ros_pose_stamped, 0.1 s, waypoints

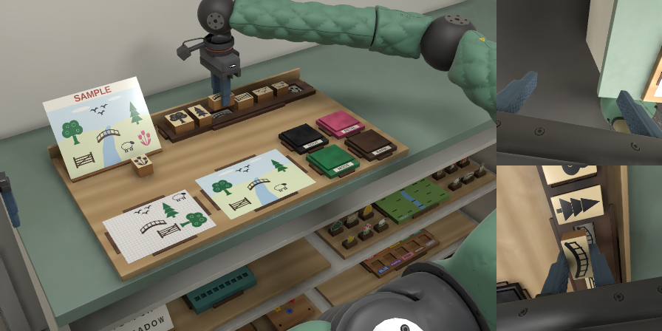R 883 95 77, 0 0 -100, 99 14 0, 28. L 553 647 149, 0 0 -100, 0 -100 0, 110. Base. Camera -177 513 719, 73 -33 -60, -42 -91 -1
right_pose: {position: {x: 0.8830, y: 0.0948, z: 0.0768}, orientation: {x: -0.656, y: -0.755, z: 0.001, w: 0.001}}
right_gripper: {position: 0.0278}
left_pose: {position: {x: 0.5531, y: 0.6466, z: 0.1487}, orientation: {x: 1.000, y: 0.001, z: -0.001, w: 0.000}}
left_gripper: {position: 0.1100}
base: {forward: 0.0000, left: 0.0000, turn_left: 0.000}

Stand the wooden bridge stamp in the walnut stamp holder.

right_pose: {position: {x: 0.8947, y: 0.0937, z: 0.0455}, orientation: {x: -0.656, y: -0.754, z: -0.001, w: -0.002}}
right_gripper: {position: 0.0182}
left_pose: {position: {x: 0.5523, y: 0.6464, z: 0.1495}, orientation: {x: 1.000, y: 0.001, z: 0.000, w: 0.000}}
base: {forward: 0.0004, left: 0.0007, turn_left: 0.000}
